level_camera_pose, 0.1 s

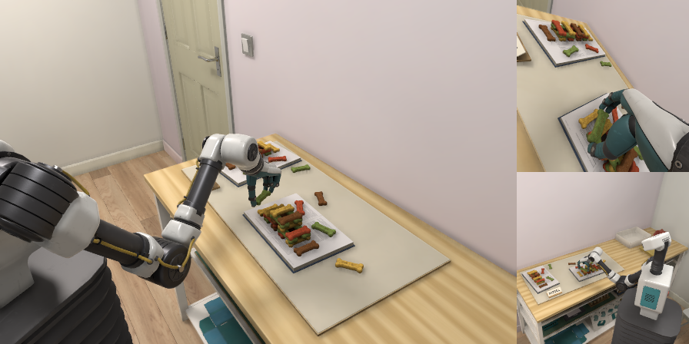R -21 630 940, 0 100 -1, 52 0 85, 65, tips 15 6 124, 24 85 125, 6 86 125, -10 43 55, -22 41 51. Base. Camera 734, -2 51 86, 100 5 0
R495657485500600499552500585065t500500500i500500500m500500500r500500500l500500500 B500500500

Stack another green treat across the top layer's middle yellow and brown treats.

R492658493501600499567500574050t502513500i499489499m500498500l501500501
